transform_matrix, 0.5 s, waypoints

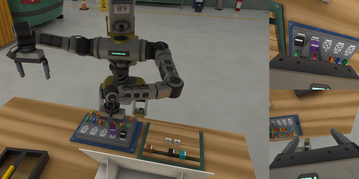R 400 -330 314, 0 0 -100, 0 -100 0, 110. L 449 29 72, 0 0 -100, -11 -99 0, 27. Base. Camera 1177 208 790, -83 -9 -55, -12 99 1
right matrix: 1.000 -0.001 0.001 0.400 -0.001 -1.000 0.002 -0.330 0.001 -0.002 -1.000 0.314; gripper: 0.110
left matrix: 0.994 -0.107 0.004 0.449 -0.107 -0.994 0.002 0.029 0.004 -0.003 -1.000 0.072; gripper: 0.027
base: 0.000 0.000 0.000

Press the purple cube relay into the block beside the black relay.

right matrix: 1.000 -0.001 0.001 0.400 -0.001 -1.000 0.001 -0.330 0.001 -0.001 -1.000 0.315
left matrix: 0.994 -0.107 0.004 0.449 -0.107 -0.994 0.002 0.029 0.003 -0.002 -1.000 0.059; gripper: 0.017
